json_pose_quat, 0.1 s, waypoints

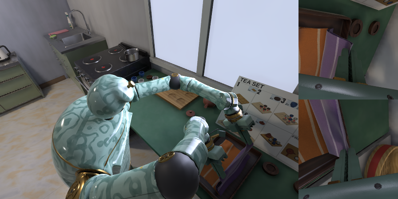R 581 -107 892, 45 -47 -76, 52 -55 65, 3. L 736 40 894, 45 -48 -75, 52 -54 66, 3. Base. Camera 392 -385 1519, -13 76 -64, 99 7 -12
{"right": {"position": [0.581, -0.107, 0.892], "rotation": [0.322, 0.872, 0.346, 0.129], "gripper": 0.003}, "left": {"position": [0.736, 0.040, 0.894], "rotation": [0.329, 0.869, 0.349, 0.125], "gripper": 0.003}, "base": [0.000, 0.000, 0.000]}

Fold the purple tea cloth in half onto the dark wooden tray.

{"right": {"position": [0.566, -0.090, 0.873], "rotation": [0.328, 0.869, 0.345, 0.135], "gripper": 0.004}, "left": {"position": [0.720, 0.056, 0.875], "rotation": [0.328, 0.869, 0.349, 0.122], "gripper": 0.005}, "base": [0.000, 0.000, -0.001]}
